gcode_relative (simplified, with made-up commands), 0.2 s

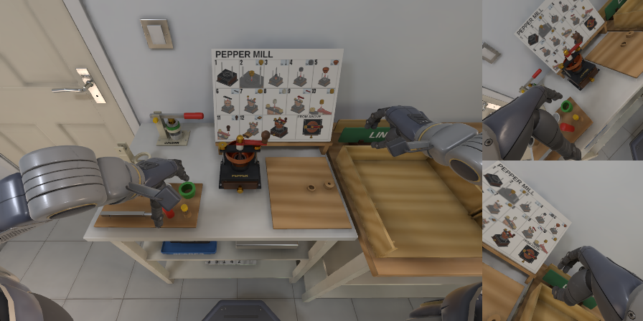R 509 -346 227, 47 1 -88, 88 1 47, 36, tips 15 22 124, 24 72 126, 7 72 126, -10 40 66, -21 39 60. L 347 153 184, 0 -1 -100, -97 24 0, 96, tips 15 15 122, 21 -105 125, 4 -110 124, -12 -110 120, -28 -107 100. Base. Head 0 49. Camera 111 0 578, 66 0 -75, 0 -100 0

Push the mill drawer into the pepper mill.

T1 G91 G1 X0.0 Y0.0 Z0.0 A0.0 B0.0 C0.0 S36.0
T2 G91 G1 X0.3 Y15.3 Z7.3 A-0.1 B-0.2 C-0.5 S96.0
